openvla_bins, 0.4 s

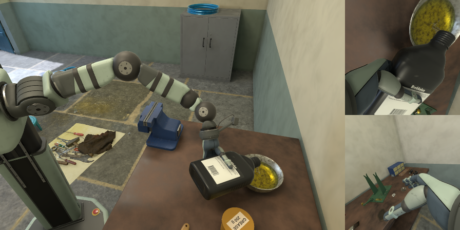R -514 156 245, 91 32 28, 3 61 -79, 81, tips 13 -10 103, 18 89 104, 3 90 105, -11 90 102. L 159 181 657, 30 73 -62, 13 -67 -73, 53, tips 15 8 104, 19 -57 107, 3 -58 104, -12 -57 103. Camera 644, -2 -80 -60

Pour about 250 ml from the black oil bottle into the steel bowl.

128 128 128 128 128 128 255 128 128 128 128 128 128 128 128 128 128 128 128 128 129 128 142 149 99 122 128 128 128 128 128 128 128 128 128 128 128 128
